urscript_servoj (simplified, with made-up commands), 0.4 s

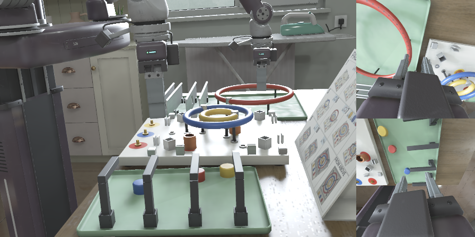R joints 7 38 7 113 1 21 -33, 429 -230 201, 0 0 -100, 43 -90 0, 50. L joints 23 49 31 66 -2 33 -7, 483 373 115, -1 2 -100, 24 -97 -2, 36. Torso joints 780. Base. Camera 767 -855 383, -41 87 -28, 91 41 -7
right: servoj([0.1167, 0.6696, 0.1231, 1.9713, 0.0126, 0.3713, -0.5777])
right: rq_move(121)
left: servoj([0.3996, 0.8618, 0.5440, 1.1604, -0.0407, 0.5747, -0.1254])
left: rq_move(156)
set_torso([0.780])
set_base([0.000, 0.000, 0.0000])

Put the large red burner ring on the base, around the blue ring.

right: servoj([0.1164, 0.6694, 0.1230, 1.9715, 0.0113, 0.3719, -0.5761])
left: servoj([0.3881, 1.0067, 0.4723, 1.0060, -0.1911, 0.6883, 0.3379])
